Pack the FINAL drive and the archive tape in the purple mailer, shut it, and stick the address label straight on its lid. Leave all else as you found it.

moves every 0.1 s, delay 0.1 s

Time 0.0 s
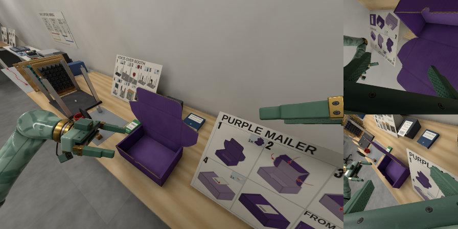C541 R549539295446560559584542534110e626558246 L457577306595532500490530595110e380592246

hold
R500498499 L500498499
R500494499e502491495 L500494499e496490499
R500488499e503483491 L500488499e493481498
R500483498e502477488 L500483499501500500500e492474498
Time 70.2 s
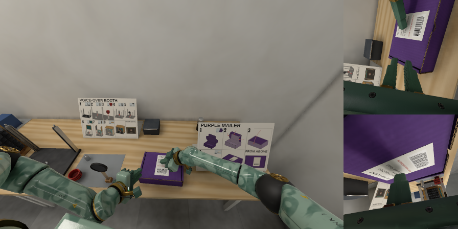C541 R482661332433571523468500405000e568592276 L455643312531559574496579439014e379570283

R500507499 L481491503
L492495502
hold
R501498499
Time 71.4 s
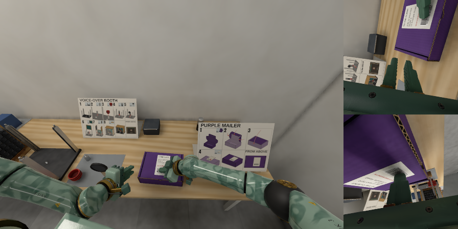C541 R481662323433570523468500405000e573594273 L450640313531559574496579439014e375566280

R500503499
R500498499
R500492499
R500488500
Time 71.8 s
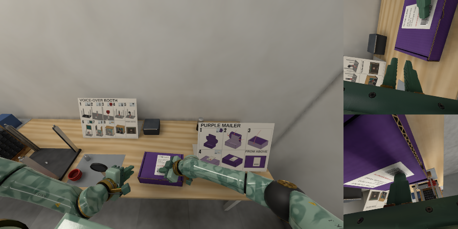C541 R482661322433571523468500405000e574593273 L451640313531559574496579439014e375566280

R500489500
R500494500
hold
hold
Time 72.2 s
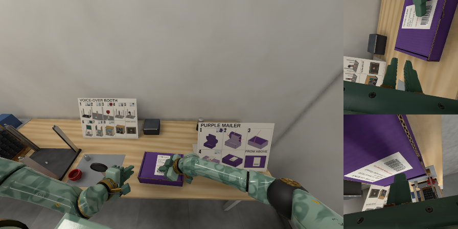C541 R482658322433571522468500405000e575592273 L451640313531559574496579439014e375566280

hold
R501490499500500500540 L500500500500500500540
R505479499500500500540 L500500500500500500540
R518473497500500500540 L500500500500500500529
R532472493500500500524
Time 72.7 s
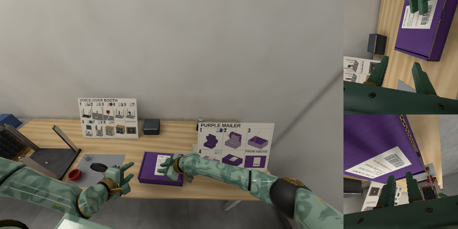C541 R483653322433571522468500405046e581590274 L450640313531559574496579439060e375566280

R542473491
R545474490 L501499499
R543476491
R539478492
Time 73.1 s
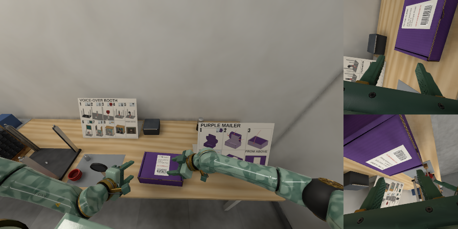C541 R500642319433571523468500405060e598583269 L450640313531559574496579439060e375566280

R529484493e526482491
R518490496
R508496498
hold
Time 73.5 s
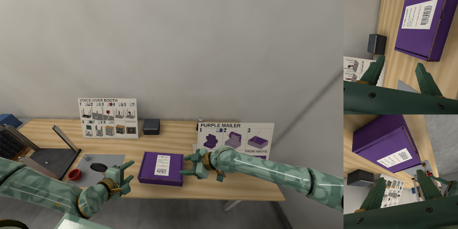C541 R511636317433571523468500405060e606577266 L451640313531559574496579439060e375566280

hold
hold
hold
hold
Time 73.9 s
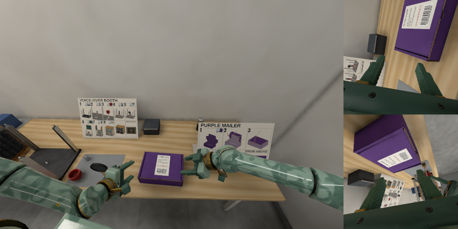C541 R511636317433571523468500405060e606577266 L451640313531559574496579439060e375566280

hold
hold
hold
hold
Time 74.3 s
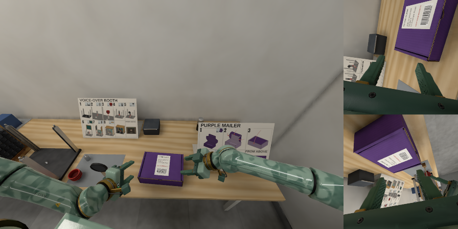C541 R511636317433571522468500405060e606577266 L451640313531559574496579439060e375566280

done
